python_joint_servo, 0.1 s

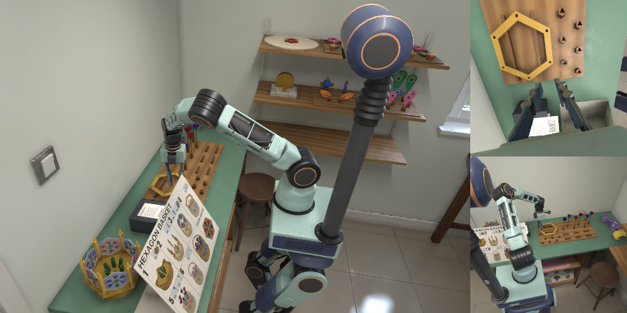R joints -15 54 -48 96 49 53 28, 525 -165 116, -1 1 -100, -99 -16 1, 32. Torso joints 382. Base. Camera 144 843 970, 10 -83 -55, -99 -16 6
arm.servo_j([-0.255, 0.944, -0.840, 1.682, 0.855, 0.933, 0.484])
arm.gripper.move(0.032)
torso.move(0.382)
base.move(0.000, 0.000, 0.000)

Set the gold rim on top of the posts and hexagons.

arm.servo_j([-0.145, 0.990, -0.836, 1.636, 0.878, 0.933, 0.503])
arm.gripper.move(0.033)
